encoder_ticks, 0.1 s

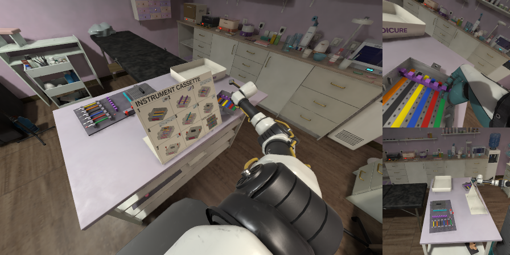R joints 14 62 63 26 -51 69, 424 -786 32, 27 -9 -96, 24 -96 15, 1, tips 16 34 124, 16 57 125, 7 45 63, -10 43 56, -22 42 51. Torso joints 296. Base. Head -40 45. Camera 88 -59 553, 49 -45 -75, -64 -77 4
2212,2756,2762,2338,1464,2834,1,16,34,124,16,57,125,7,45,63,-10,43,56,-22,42,51,296,0,0,2048,1592,2561

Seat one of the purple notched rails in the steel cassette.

2259,2727,2736,2294,1434,2796,0,18,45,121,17,47,122,7,45,63,-10,43,56,-21,41,51,296,0,0,2048,1592,2561
